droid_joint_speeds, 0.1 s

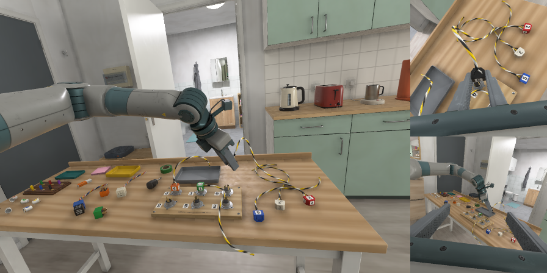R joints 37 36 -9 119 -65 69 -31, 518 -111 1165, 5 100 -7, 100 -5 0, 128. L joints 102 63 -107 116 -120 70 54, 664 398 965, 53 12 -84, -5 -98 -17, 29. Torso joints 677. Camera 302 -32 1233, 52 81 -28, 82 -56 -12

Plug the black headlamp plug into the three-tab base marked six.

[0.00, 0.00, 0.00, 0.00, 0.00, 0.00, 0.00, 0.00, -0.60, 0.24, 0.03, 0.14, -1.13, -0.38, 1.13, 1.00, 0.000]
